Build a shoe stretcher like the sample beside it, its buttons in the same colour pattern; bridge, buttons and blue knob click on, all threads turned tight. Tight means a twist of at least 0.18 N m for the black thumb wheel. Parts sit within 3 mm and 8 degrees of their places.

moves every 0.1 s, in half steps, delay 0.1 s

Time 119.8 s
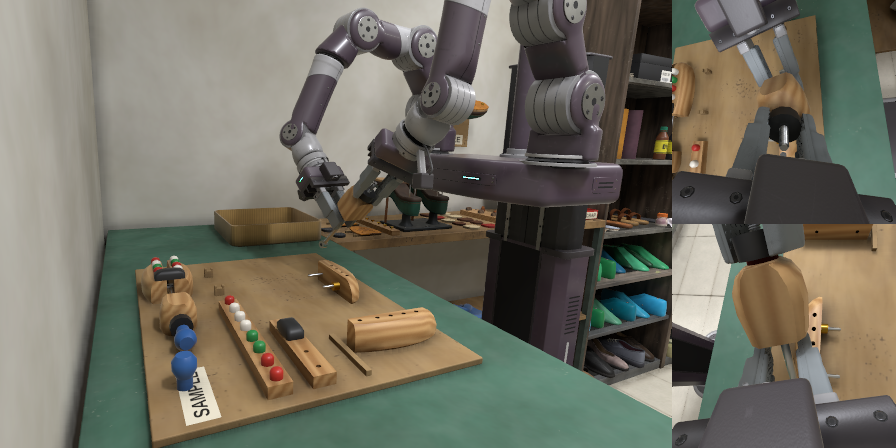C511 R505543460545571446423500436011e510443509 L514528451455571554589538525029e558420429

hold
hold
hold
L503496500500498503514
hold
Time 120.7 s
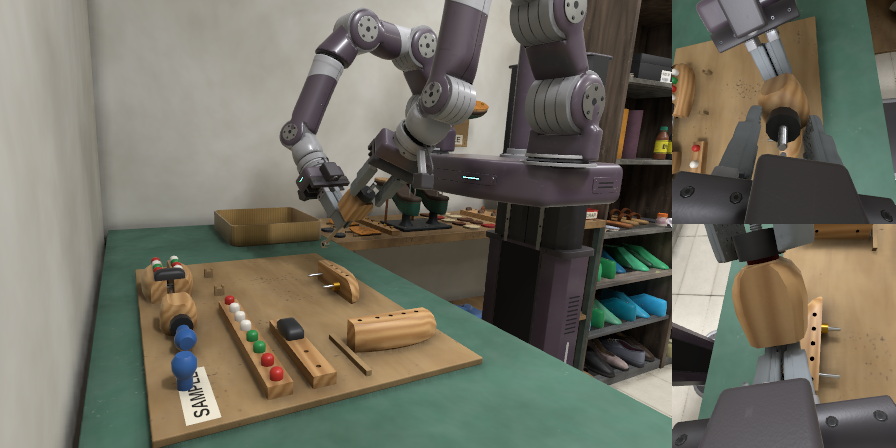C511 R505543460545571446423500436007e510443509 L514528451455571554589538525043e559420428

L521468479
L530458470
L521464459492508506500
L500480446476524518500
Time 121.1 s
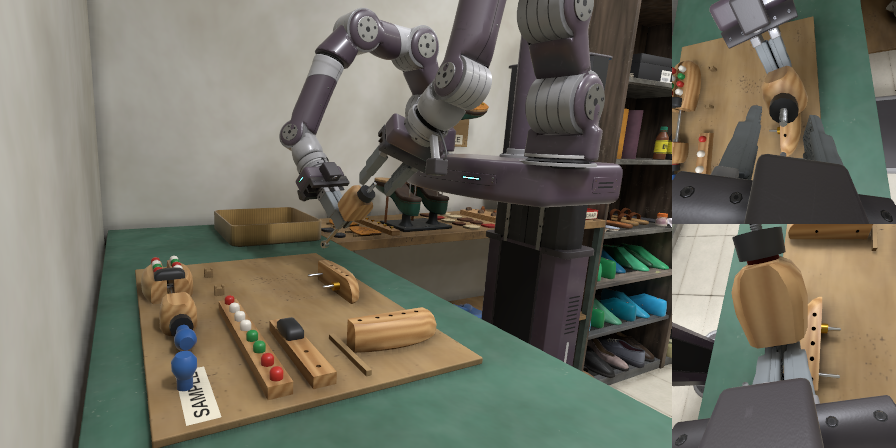C511 R505543460545571446423500436007e510443509 L518521445454571554589539525043e565416428

L480500443462540530500
L469514449455548534500
L466520455453552535500
L466520455452552534500
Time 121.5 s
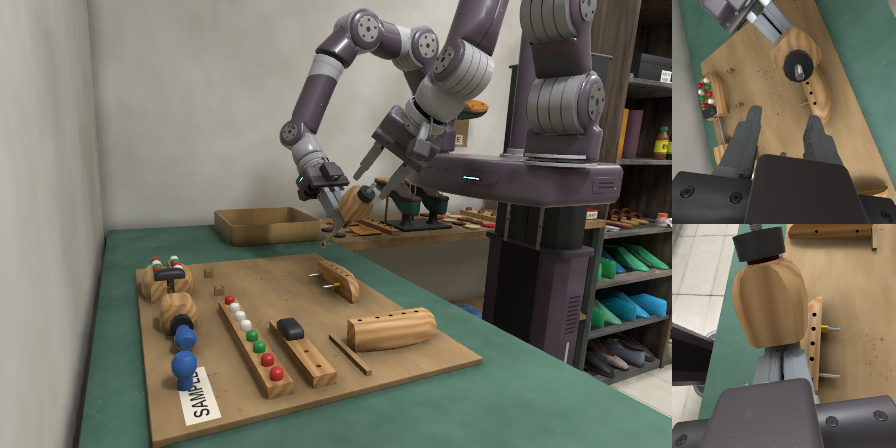C511 R505543460545571446423500436007e510443509 L514522434454575547580558485043e567416425

L466520455449552534500
L466520458449554531500
L466522458451554530500
L465522456449554528500
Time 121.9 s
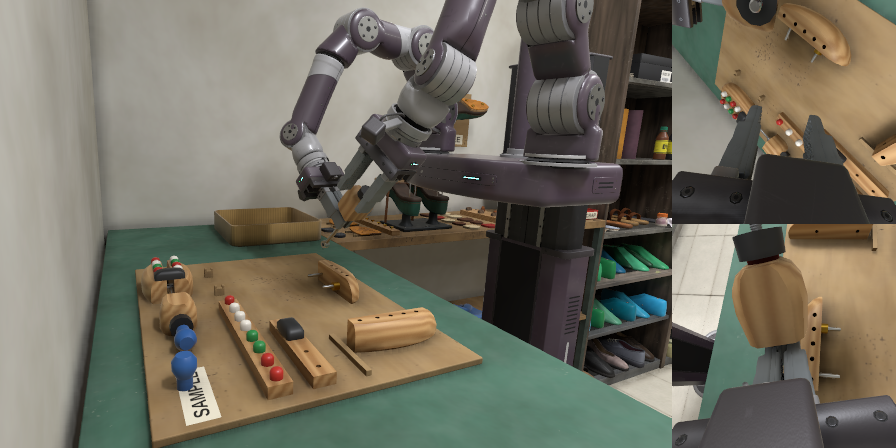C511 R505543460545571446423500436007e510443509 L506526424453579539549560437043e563420422

L466520455449556526500
L466520455451556524500
L466520455449556523500
L466522458448558521500
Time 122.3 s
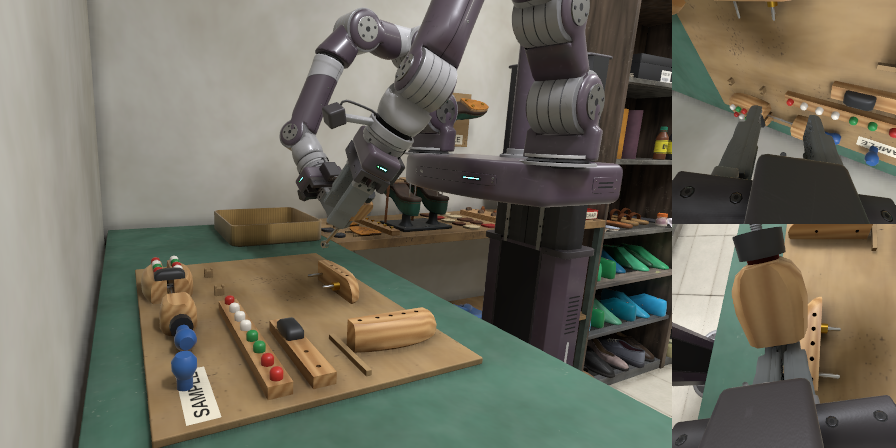C511 R505543460545571446423500436007e510443509 L498531414452582530506537407043e558425420

L466520458449558520500
L465520456449558517500
L466520455449558514500
L466520455449560511500
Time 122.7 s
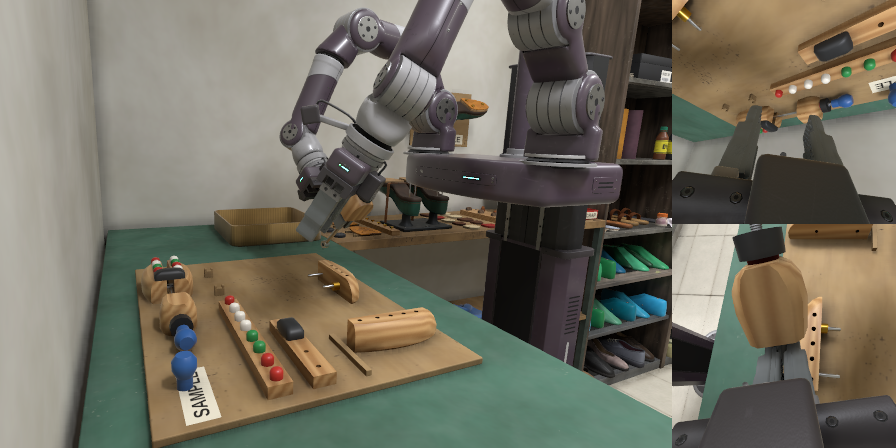C511 R505543460545571446423500436007e510443509 L491536405451585520461499408043e554430417

L465520456449560511500
L466520458451560510500
L466520458449560509500
L467520456449560506500
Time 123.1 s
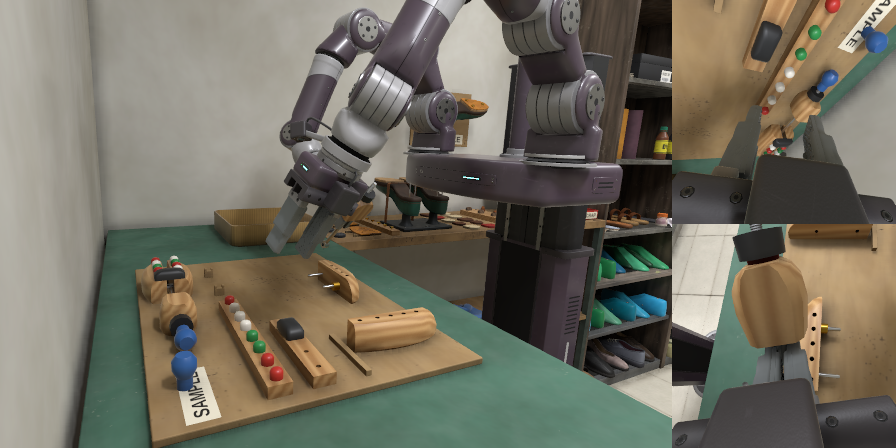C511 R505543460545571446423500436007e510443509 L483541395452587510427467440043e549437415

L467518456449562503500
L466518455449562500500
L465520456449562500500
L465520456450562499500
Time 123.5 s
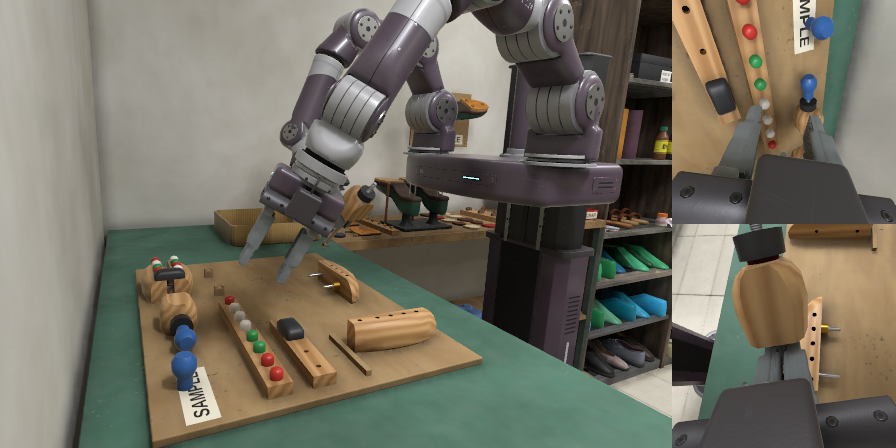C511 R505543460545571446423500436007e510443509 L475546385453588500412453493043e545444413

L467518456450560496500
L467518456449560494500
L466520458450560493500
L466522458450562490500
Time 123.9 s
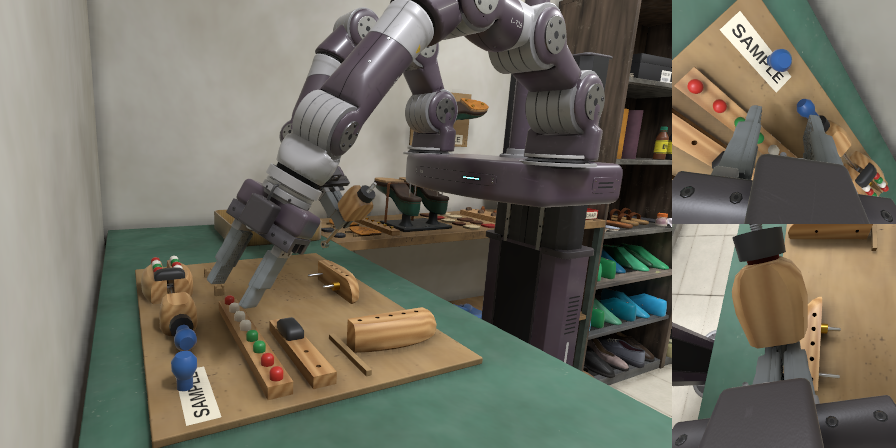C511 R505543460545571446423500436007e510443509 L468550376453588490421463549043e541453411

L467522459452560489500
L470522462453558487500
L474524469462546487500
L483524480476528493500
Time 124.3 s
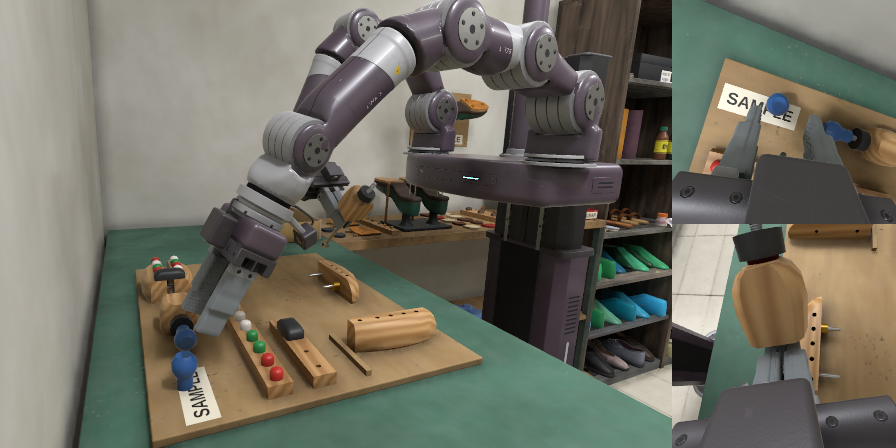C511 R505543460545571446423500436007e510443509 L461555367455587481449492586043e537465409

L491518492489512497500
hold
L501500501
hold
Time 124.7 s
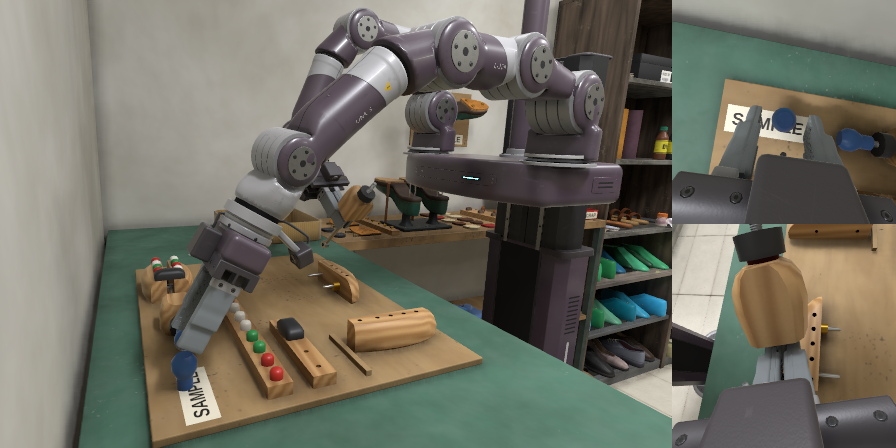C511 R505543460545571446423500436007e510443509 L459559365455587478457500590043e535472409

L503498503500500500500
L500508500
L494526500
L490544499
L486558497
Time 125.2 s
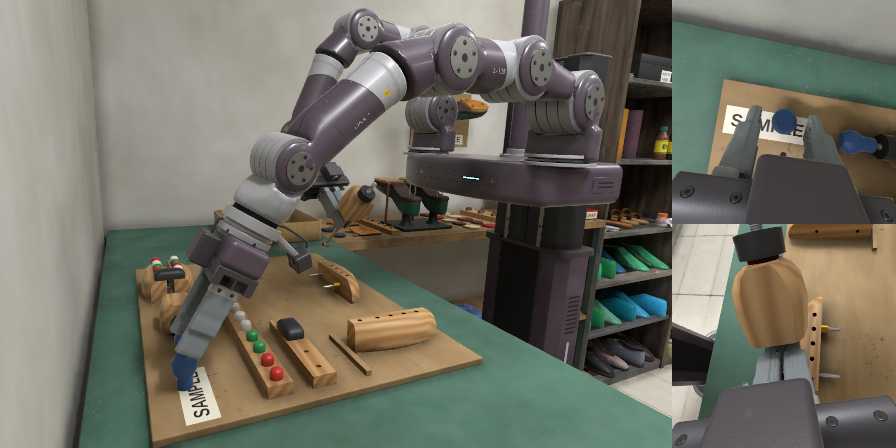C511 R505543460545571446423500436007e510443509 L458560365455587478457500590043e535475409

L489552497
L496528499
L500506500499500501460
L503498503499500501460
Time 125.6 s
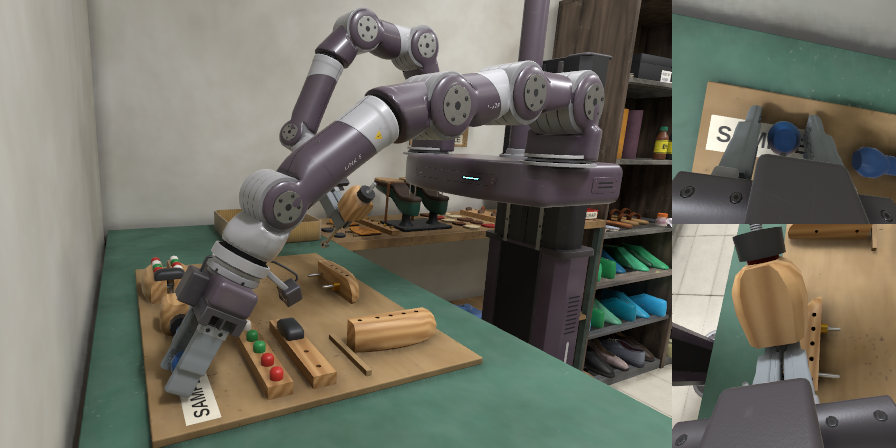C511 R505543460545571446423500436007e510443509 L455572364455587478457500590043e534489409

L503498503500500500473
hold
L501494501
L503486503
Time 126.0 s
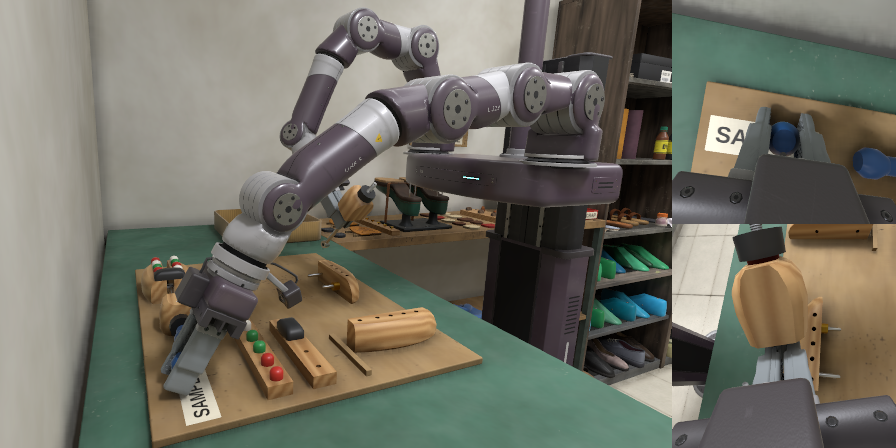C511 R505543460545571446423500436007e510443509 L455572364455587478457500590027e534490409

L513464513504494501500
L533434532514484503500
L554418554523472503500
L570424572530464501500
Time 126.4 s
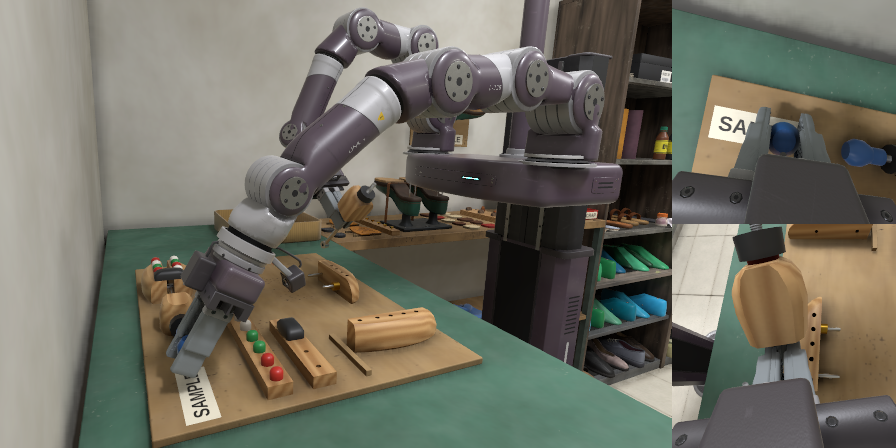C511 R505543460546571446423500436007e510443509 L458565366455587479452496588027e534477409

L577436579534460500500
L579442582534456500500
L579446582534456500500
L579444582535456498500
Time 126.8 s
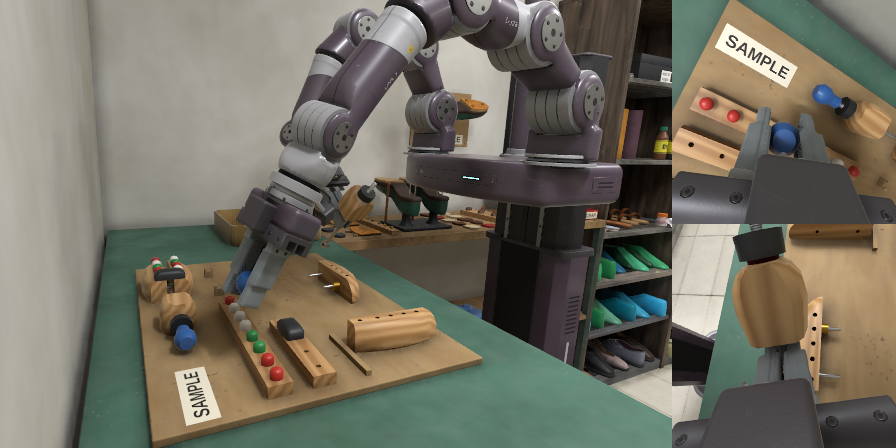C511 R505543460546571446423500436007e510443509 L473551381458590486429478567027e540450415

L581442580534456497500
L581444580533454496500
L579446582531454494500
L581444583533454493500
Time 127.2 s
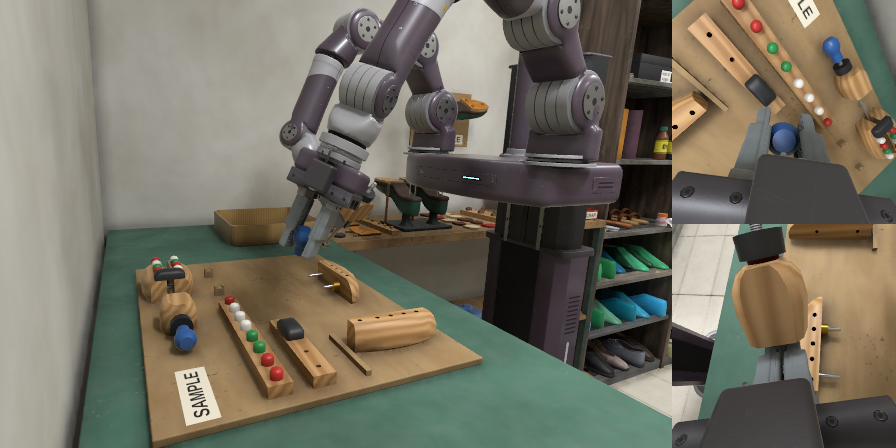C511 R505543460546571446423500436007e510443509 L487540396462592493414467539027e551432423

L579444582533454493500
L579444582531454491500
L581444583530454490500
L581444580530454490500
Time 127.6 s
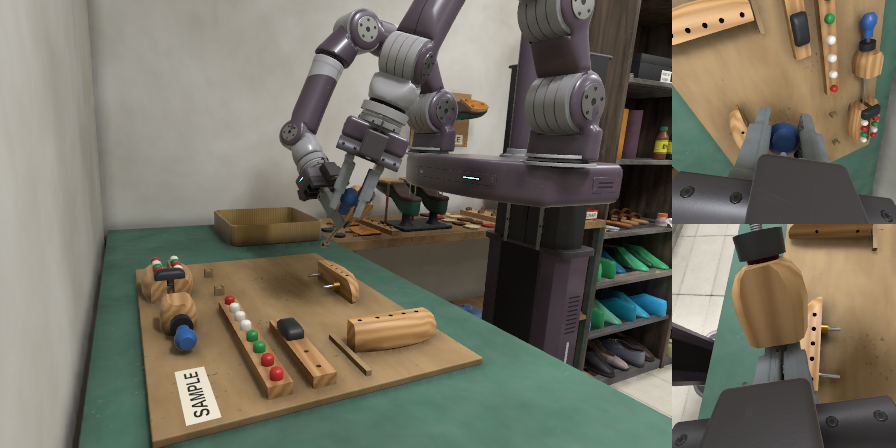C511 R505543460546571446423500436007e510443509 L505527414467594502406467496027e563418432

L577446582528454489500
L571454585527456487500
L551474576521466490500
L521498555513482493500
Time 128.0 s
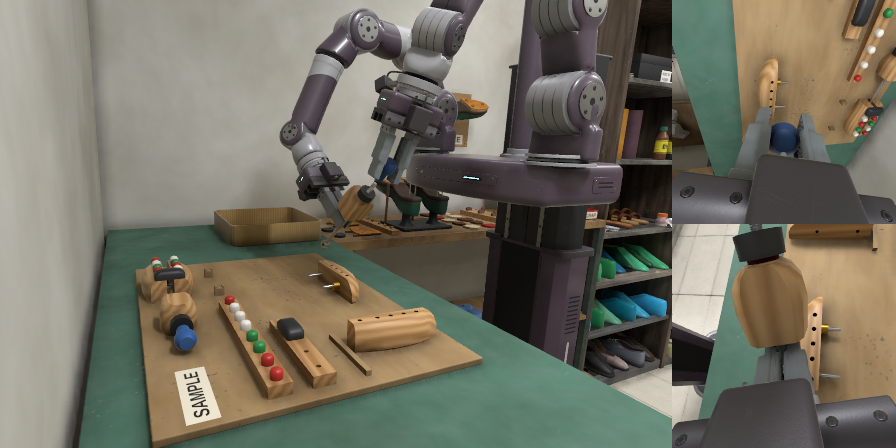C511 R505543460545571446423500436007e510443509 L521517431472595510411478460027e579408442

L502508530506494497500
L497506511
hold
hold
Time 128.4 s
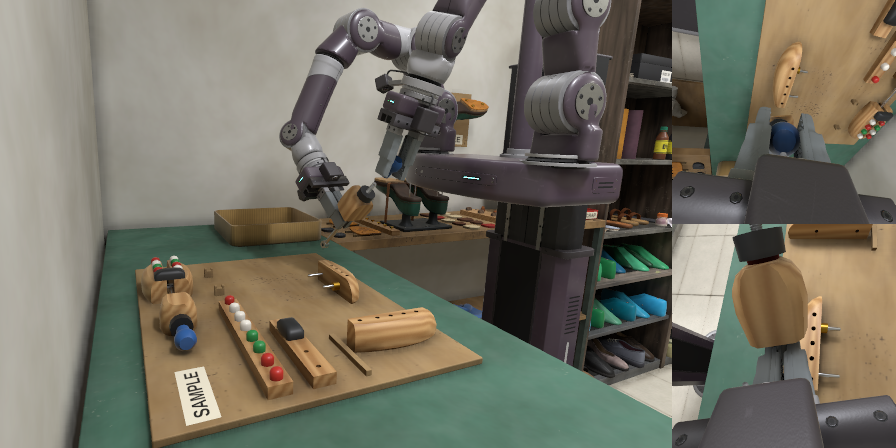C511 R505543460545571446423500436007e510443509 L523517439473596513414483451027e580407444

hold
hold
hold
L500500503
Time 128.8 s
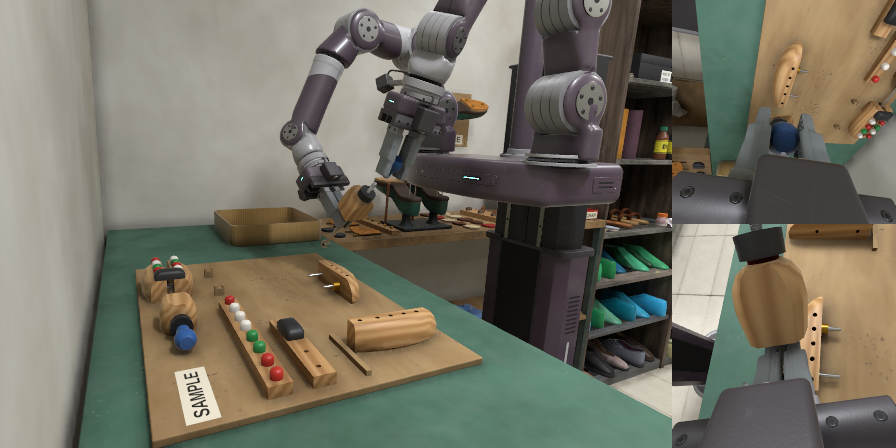C511 R505543460545571446423500436007e510443509 L523517439473595513414483451027e580407444

hold
hold
hold
L494504509
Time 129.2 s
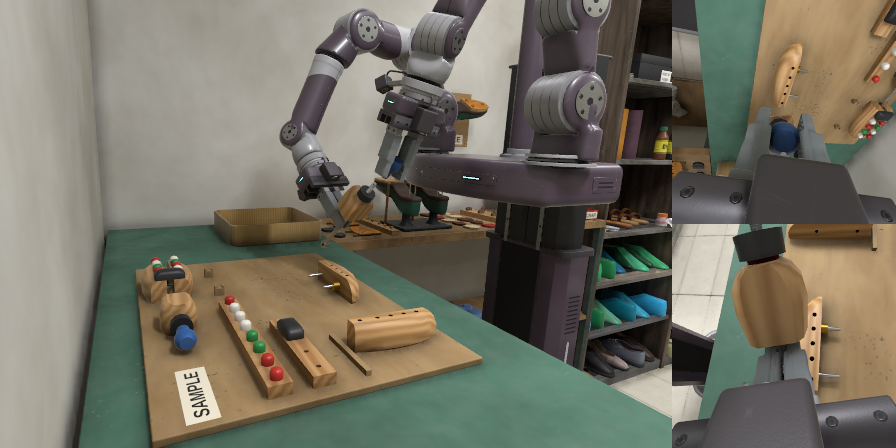C511 R505543460545571446423500436007e510443509 L523517439473595513414483451027e580407444

L489508514499500499500
L487512518
L486510517500502500500
L492514511
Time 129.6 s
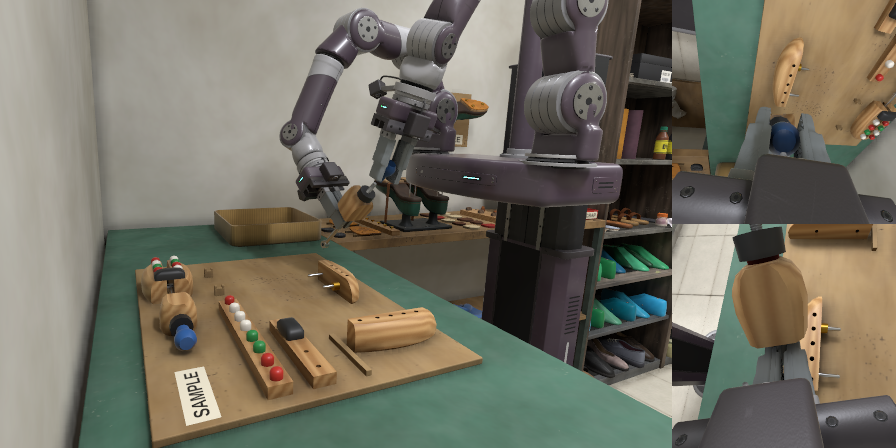C511 R505543460545571446423500436007e510443509 L521520442474596512414483452027e577408445

L499516504500500500500
L499512504
L496506507500500500500
L497502508
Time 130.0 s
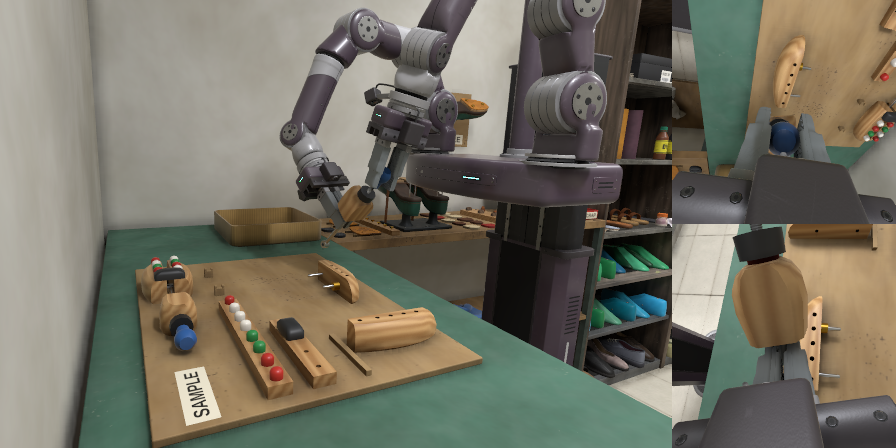C511 R505543460545571446423500436007e510443509 L519523443475596513414484452027e573410444

hold
hold
L503498500
L503500500
L499506504
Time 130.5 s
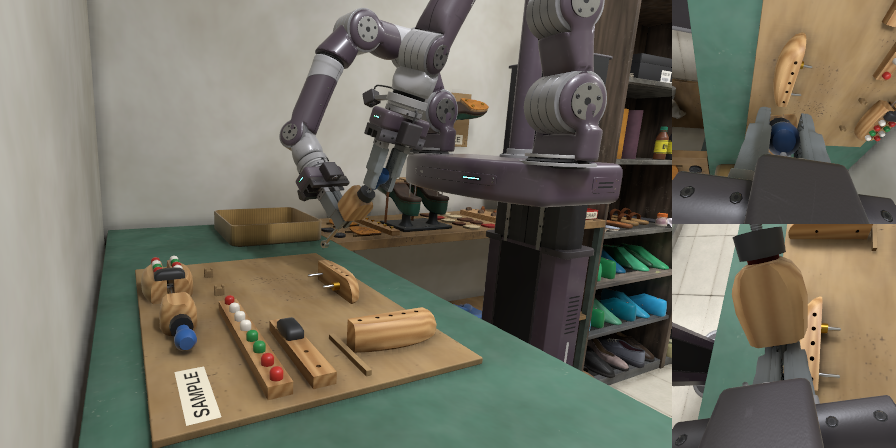C511 R505543460545571446423500436007e510443509 L519523444475596513414484452027e572410445

L493512510
L492516514501500501500
L490520516503500503500
L490524518504500504500
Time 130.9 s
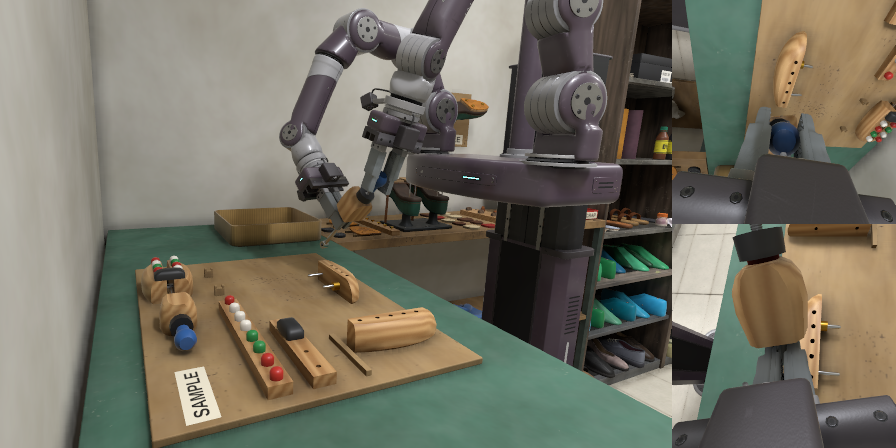C511 R505543461545571446423500436007e510443509 L518525445475596513414484452027e571411445

L490524518
L492518514503500503500
L492516514
hold
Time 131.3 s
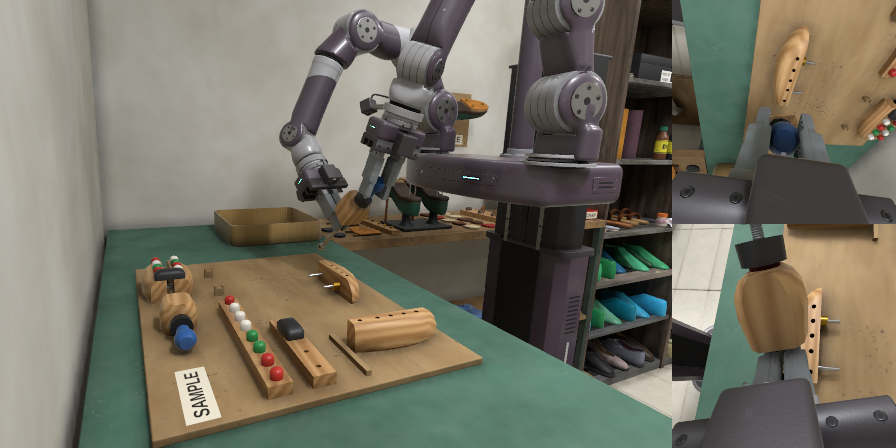C511 R504544462544573447423500436007e510443509 L517527446473595515414483451027e569413445

hold
L497504506499500499500
L501494501497500497500
L504488496497500497500
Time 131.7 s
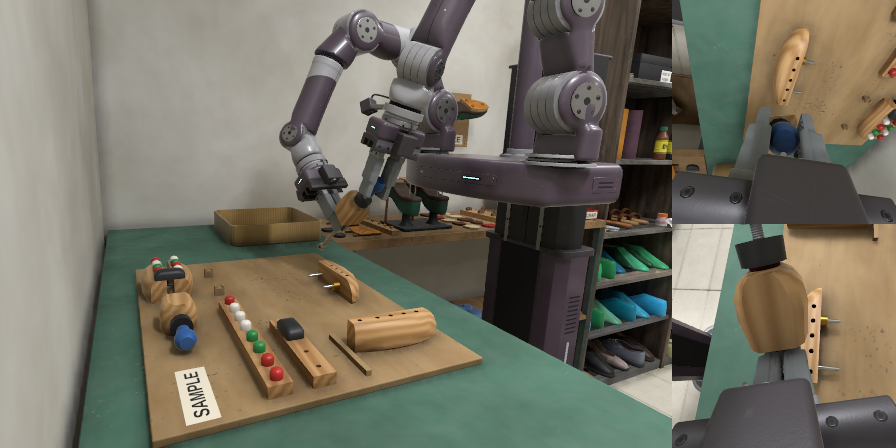C511 R504544461544572447423500436007e510443509 L517527446473595514414483451027e569412445

L507486493
L507490496499500499500
L506494497
hold
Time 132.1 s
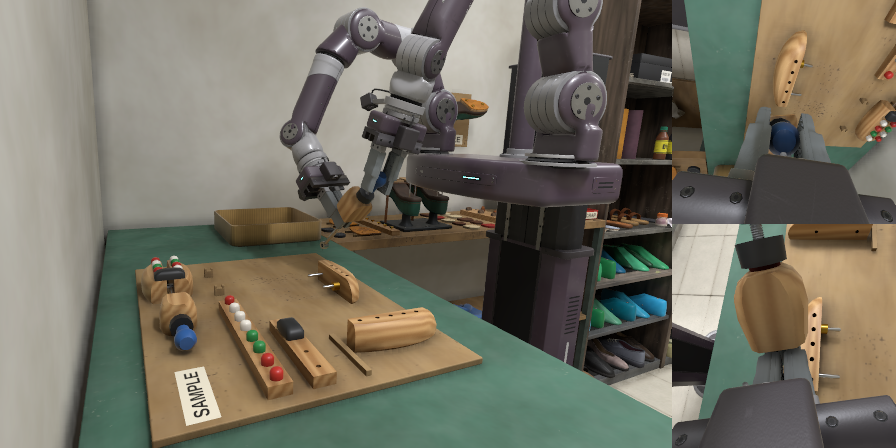C511 R506542460545571446423500436007e510443509 L518524445475596513414484452027e571411445

hold
L504496499500500500511
hold
hold
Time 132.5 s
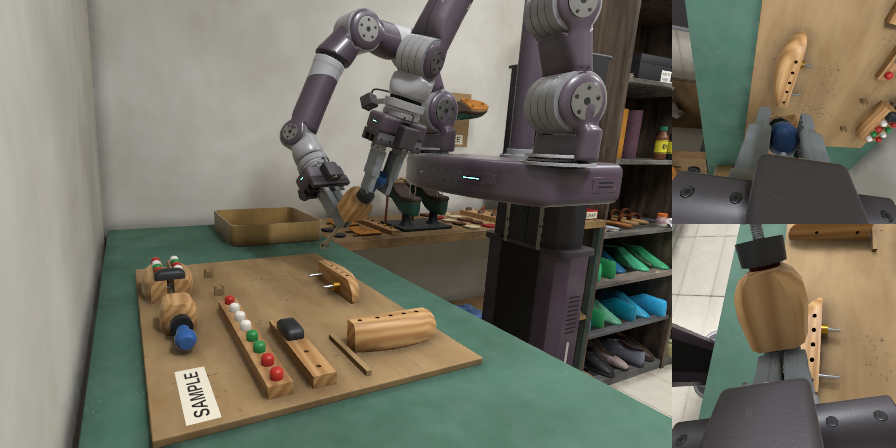C511 R505542460545571446423500436007e510443509 L518524445475596513414484452031e571411445

hold
L503496500
L508488494
L514478486
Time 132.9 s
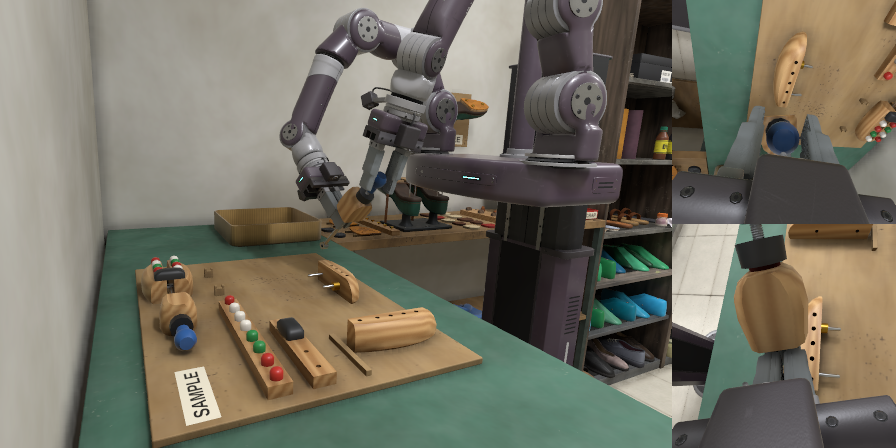C511 R505543460545571446423500436007e510443509 L518524444475596513414484452038e571411445

L521468476
R503498500500502500500 L527462473
R501500501506506497500 L518474482
R497502503513514493500
